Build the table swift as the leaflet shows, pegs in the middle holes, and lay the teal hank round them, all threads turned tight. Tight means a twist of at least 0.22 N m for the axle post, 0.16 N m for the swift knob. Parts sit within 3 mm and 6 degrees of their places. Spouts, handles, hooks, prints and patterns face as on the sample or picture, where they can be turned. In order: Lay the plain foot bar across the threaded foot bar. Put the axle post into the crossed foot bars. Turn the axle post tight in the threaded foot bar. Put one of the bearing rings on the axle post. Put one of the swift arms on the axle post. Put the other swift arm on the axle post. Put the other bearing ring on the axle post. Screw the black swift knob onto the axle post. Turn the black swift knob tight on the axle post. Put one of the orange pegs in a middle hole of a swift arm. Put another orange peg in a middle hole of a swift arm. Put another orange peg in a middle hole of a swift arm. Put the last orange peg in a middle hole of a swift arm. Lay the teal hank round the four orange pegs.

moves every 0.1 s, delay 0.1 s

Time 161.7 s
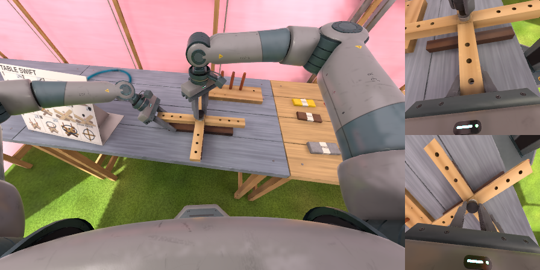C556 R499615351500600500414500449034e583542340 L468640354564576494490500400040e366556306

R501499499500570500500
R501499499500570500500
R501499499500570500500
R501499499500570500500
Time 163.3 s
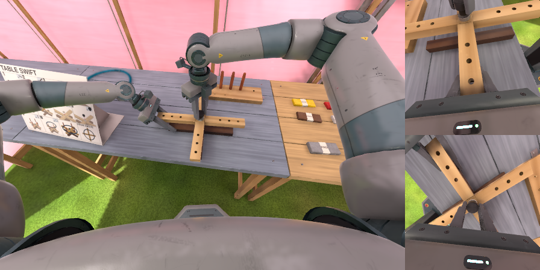C556 R499616351500600500585500553034e582537340 L468640354564576494490500400040e366556306

R501500499500570500500e498496500
R501500499500570500500
R501500499500570500500
R501500499500570500500
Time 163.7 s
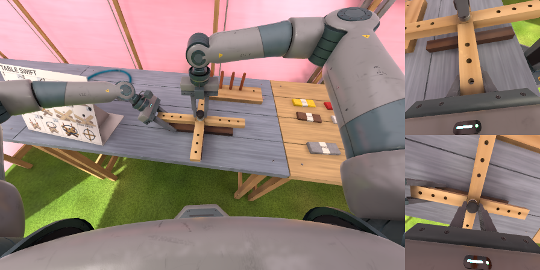C556 R499616351500600500599500488034e582536340 L468640354564576494490500400040e366556306

R501500499500570500500
R501500499500568500500e497495500
R501500499500558500500
R501500499500545500500
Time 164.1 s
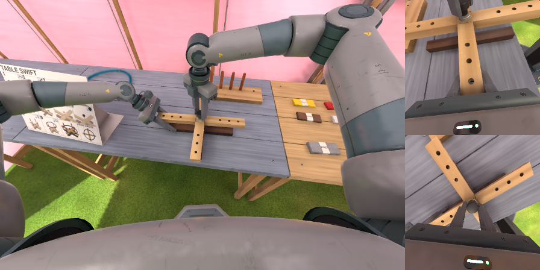C556 R499616351500600500555500416034e582534340 L468641354564576494490500400040e366556306

R501500499500528500500
hold
hold
hold
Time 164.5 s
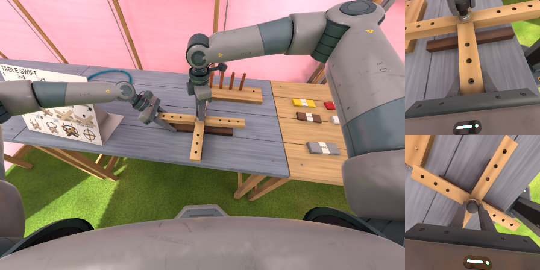C556 R499616351500600500527500404034e582533340 L468641354564576494490500400040e366556306

hold
hold
R501499499500499500511
R501499499500498500500
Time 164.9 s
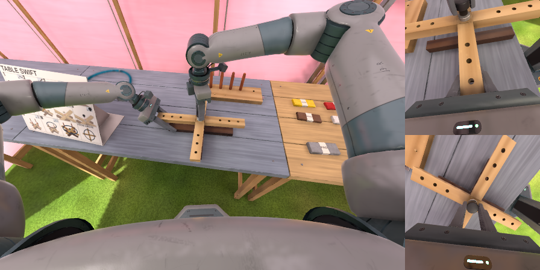C556 R499616351500600500525500403034e582533340 L468641354564576494490500400040e366556306

R501499499500495500500
R501499499501490500500
R501499499501472500500
R501499499500454500500
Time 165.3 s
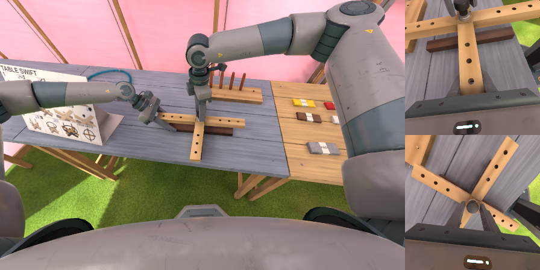C556 R499616351500600500532500405045e582533340 L468641354564576494490500400040e366556306

R501499499500439500500
R501499499500433500500
R502499499500431500500e502504500
R502499499500430500500
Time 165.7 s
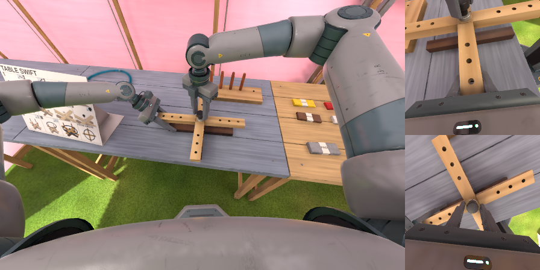C556 R499616351500600500588500452045e582535340 L468641354564576494490500400040e366556306

R501499499500430500500
R501499499500430500500
R501500499500430500500
R501500499500430500500
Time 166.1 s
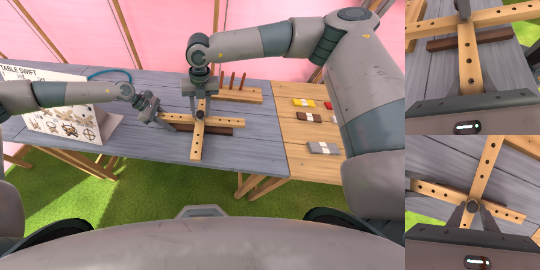C556 R499616351500600500596500528045e582537340 L468640354564576494490500400040e366556306

R501499499500430500500
R501499499500430500500e501503500
R501499499500431500500
R501499499500431500500
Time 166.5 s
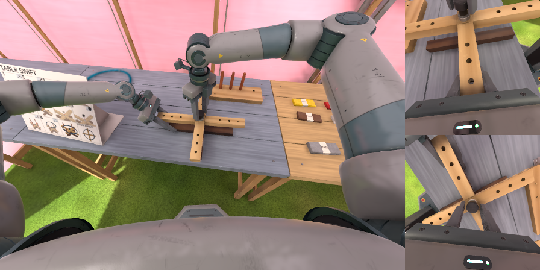C556 R499616351501600500549500587045e582538340 L468640354564576494490500400040e366556306

R501499499500430500500
R501499499500430500500
R501499499500430500500
R501499499500430500500e498505501
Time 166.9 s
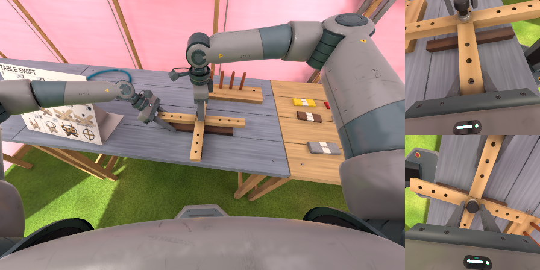C556 R499615351500600500483500598045e583539340 L468640354564576494490500400040e366556306

R501499499499430500500
R501499499500430500500
R501500499500430500500
R501500499500430500500
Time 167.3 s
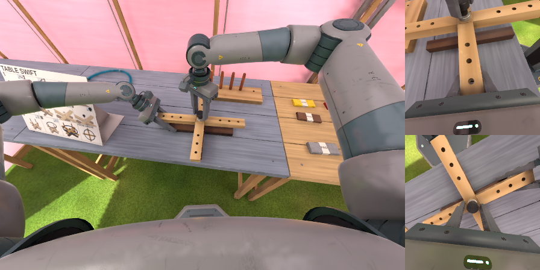C556 R499616351500600500413500550045e583541340 L468641354564576494490500400040e366556306

R500499499500430500500e499501500
R500499499500430500500
R500499499500430500500
R501499499500430500500
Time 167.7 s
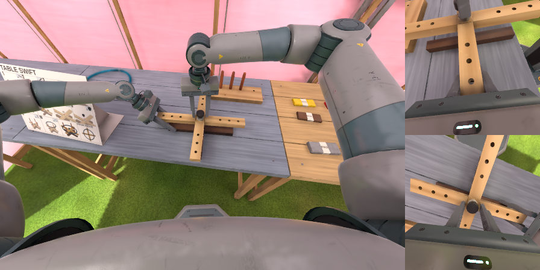C556 R499615351500600500403500474045e583541340 L468640354564576494490500400040e366556306

R501499499500431500500
R501499499500433500500
R501499499500442500500
R501499499500455500460e500499500
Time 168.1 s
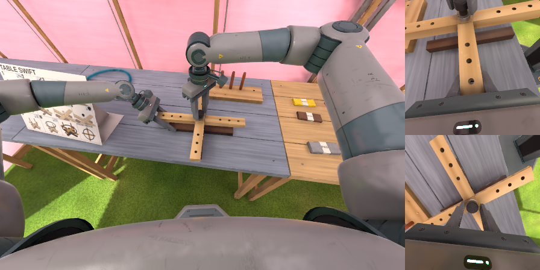C556 R499615351500600500447500415045e583542340 L468640354564576494490500400040e366556306

R501499499500473500460
R501499499501488500462
R501499499501499500500
R501499499500509500500
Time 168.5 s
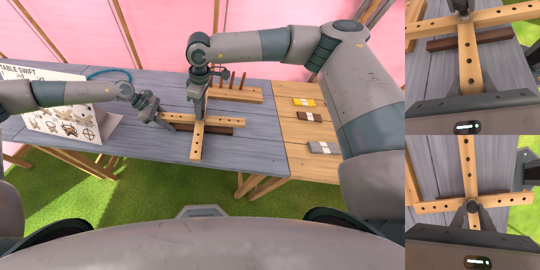C556 R499615351500600500467500406034e583541340 L468640354564576494490500400040e366556306

R501499499500527500500
R501499499501546500500
R501499499501561500500
R501499499500567500500
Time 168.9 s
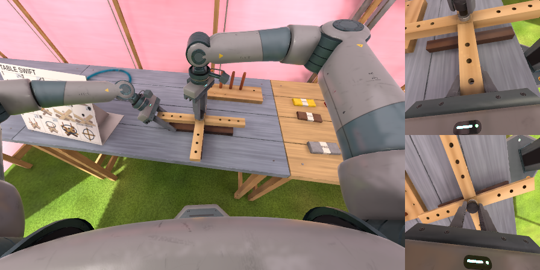C556 R499615351500600500432500427034e583541340 L468640354564576494490500400040e366556306

R501499499500569500500
R501499499500570500500
R501499499500570500500
R501499499500570500500e499495500
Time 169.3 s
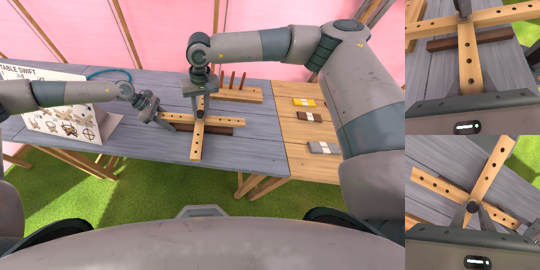C556 R499615351500600500400500495034e583541340 L468640354564576494490500400040e366556306

R501499500500570500500
R501499500500570500500
R501499500500570500500
R501499499500570500500
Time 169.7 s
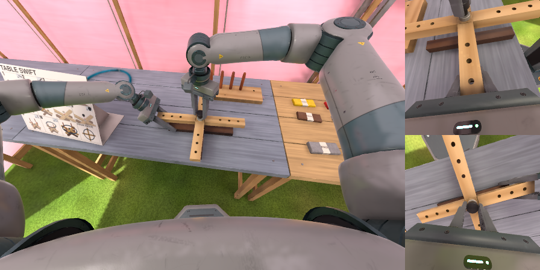C556 R499616351500600500419500559034e583540340 L468640354564576494490500400040e366556306

R501499499500570500500
R502499499500570500500
R502499499500570500500e498496500
R502499499500570500500
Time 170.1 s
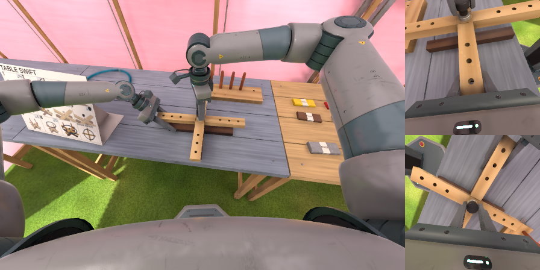C556 R499616351500600500484500599034e583540340 L468640354564576494490500400040e366556306

R502499499500570500500
R501499499500570500500
R501500499500570500500
R501500499500570500500e499496500
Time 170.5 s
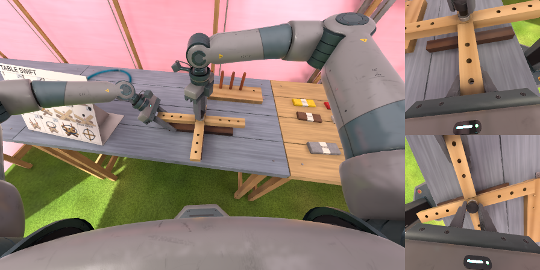C556 R499616351500600500566500575034e583538340 L468640354564576494490500400040e366556306

R501500499500570500500
R501500499500570500500
R501500499500570500500
R501500499500570500500
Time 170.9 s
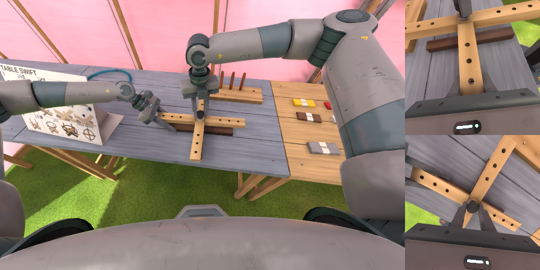C556 R499616351500600500600500507034e582537340 L468640354564576494490500400040e366556306

R501500499500570500500e498496500
R501500499500571500500
R501500499500572500500
R501499499500570500500
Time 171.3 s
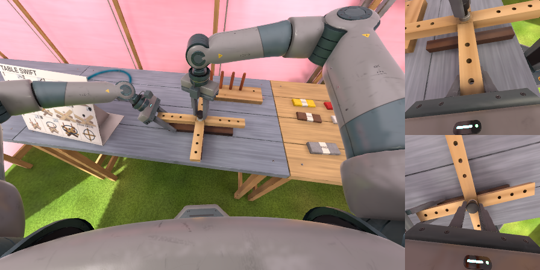C556 R499616351500600500577500436035e582535340 L468640354564576494490500400040e366556306

R501499499500560500500
R501499499500547500500
R501499499501530500500
hold
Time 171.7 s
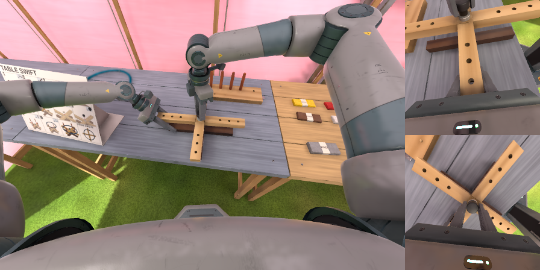C556 R499616351500600500531500405035e582534340 L468640354564576494490500400040e366556306

hold
hold
hold
hold
R501499499500502500522 L501499499500500500524
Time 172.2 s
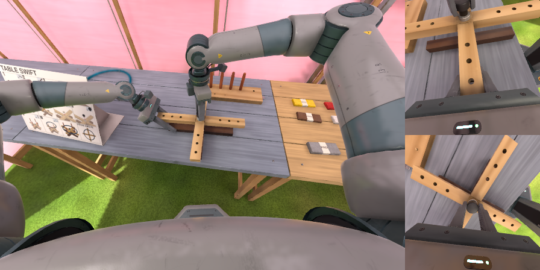C556 R499616351500600500527500404034e582534340 L468640354564576494490500400040e366556306

hold
hold
hold
hold
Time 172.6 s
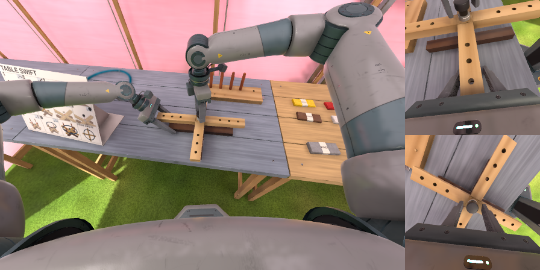C556 R499616351501600500526500403056e582534340 L468640354564576494490500400064e366556306

hold
R501488499e499493499 L496490499
R502478499500499500500e499487498 L491481500
R505470502501495498500e499481497 L485471501
R509469506501491496500e498481497 L482466500
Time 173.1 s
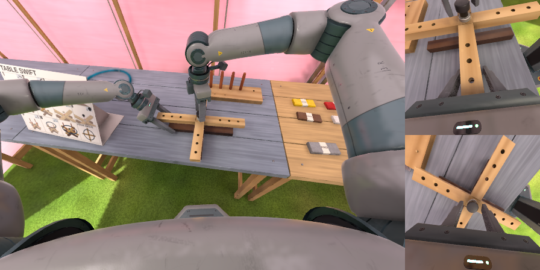C556 R499614351501600500526500403056e582532339 L467638354564576494490500400064e365555305

R516475515502486493500e498483497 L481463501
R523484523503481491500 L481462501
R529493529505479490500 L482461503500498500500
R532499532505478490480 L486460506500495500500e492480490
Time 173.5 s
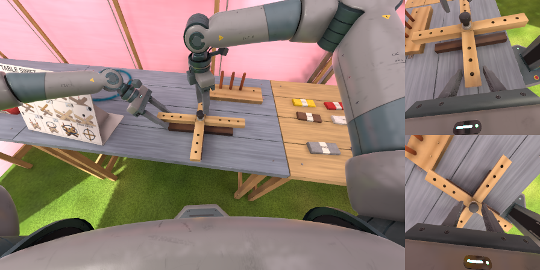C556 R504605356508600503541500409056e582525338 L460626355564576494491500400064e360548299

R532502533506478491500 L497459515500490500500
R532503533507477491500 L511458526500485500500
R531503533508477491500 L526461537500481500500
R531503534508477491500 L536464544500479499472
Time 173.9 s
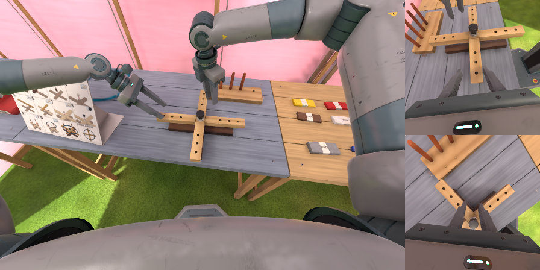C556 R514606367516598513563500422036e585525337 L459613361565576502502500400064e360541299

R530503534508478492500 L543470548500478499500e533473531
R530503534509478493500 L546476551500477499500e540471534
R529503534510478493500 L547483552501477499500e546471536
R529502534510477494500 L547490553501477499500e553470537
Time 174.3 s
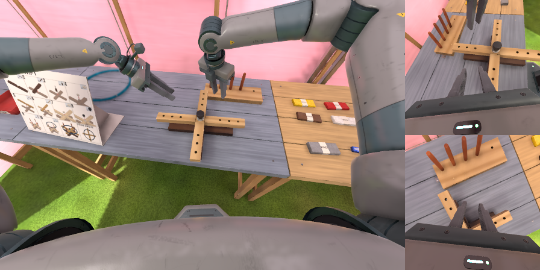C556 R523607379520595526580500440036e590525336 L472604376563576517526499404036e371531309

R528502534510477494500 L548496553501477499500e559471537
R528502534510477495500 L547501554501477499500
R528503534511478496500 L547505553501477499500
R527502534511478497500 L546509553502477500500e577479533
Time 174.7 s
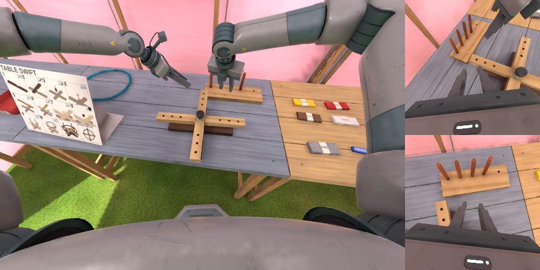C556 R531608389518590539592499460036e597525334 L485603392558575530547499412036e385524318

R527502534512478497500 L545515552502477500500e575494531
R525503534512477498500 L543519550502477500500e568514529
R523505534512477499500e533513486 L537523544502479499500e558528526
R520507534511478499500 L530525537501482499500
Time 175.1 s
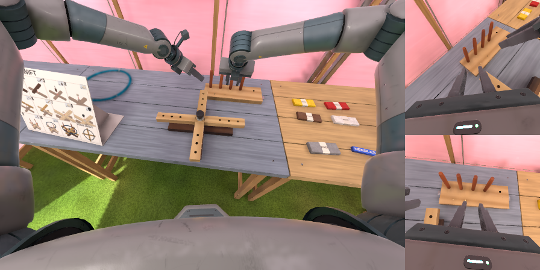C556 R540610401507583555599500487036e610529328 L501608411547575546570500428036e412522330

R514509531511480500500 L520523528501488499500
R508512527509482500500 L513520519501493500500
R503514521507488500500 L506513510
R500514517
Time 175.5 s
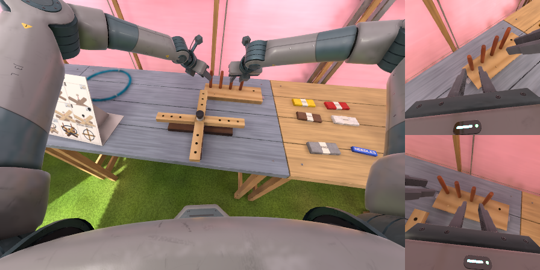C556 R545614412494577564600500509036e617535325 L508615420542574552579499438036e422529334

R498510510
hold
hold
hold
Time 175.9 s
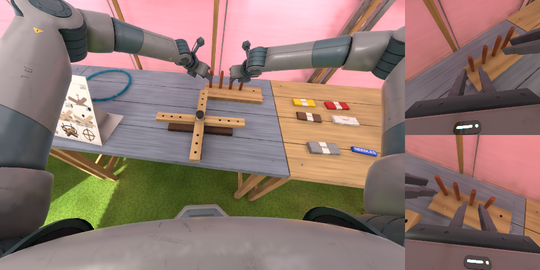C556 R545617415492575565599499513036e617537326 L508616421541574553579500439036e422529334

hold
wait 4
R498499499 L498499497
hold
hold
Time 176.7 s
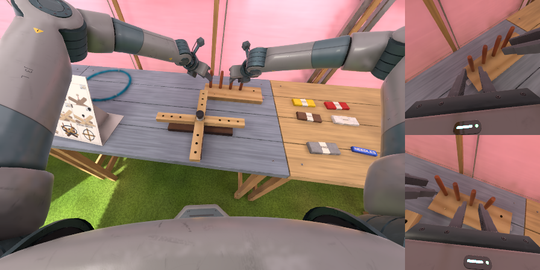C556 R544617415492575565599500512036e616537326 L508616421541574553579500439036e422529334

L498499498
hold
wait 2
R497503507 L504504505
R496507515e487504508 L509509512
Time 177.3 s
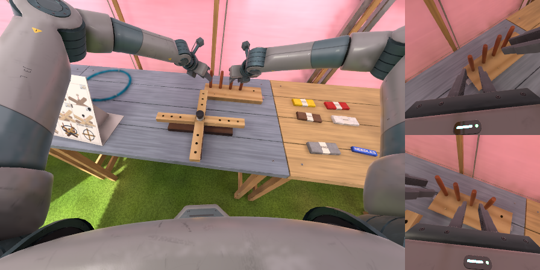C556 R544617415492575565599500512036e616538326 L508616421541574553579500439036e422530334

R495511522 L514513518
R496512525 L515514521
R496510522500499500500 L514512519
R497508518 L511509514
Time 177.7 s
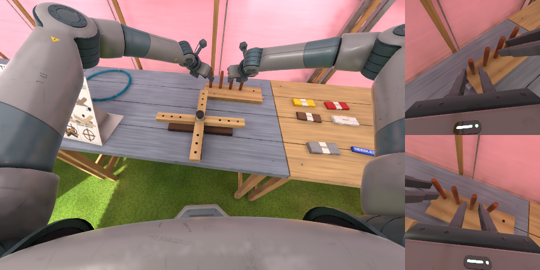C556 R543621422492575565599500512036e611540329 L512621427541575553579500439036e429537336

L507504508
R498501505
R499499501
hold
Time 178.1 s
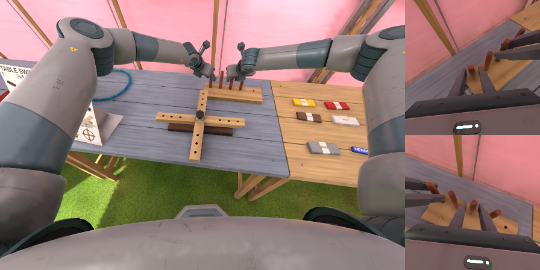C556 R542623426492576565599500513036e609541330 L515623430541574553579500439036e432540336

L499499499
R500499499500500500464 L499499499500500500464
hold
hold
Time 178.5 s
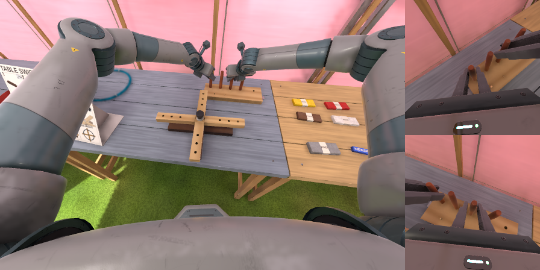C556 R542623426491576565599500513017e609541330 L515623430541574553579500439017e432541337

hold
R499498499
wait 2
R499488499 L499489498
R499477498 L499478497
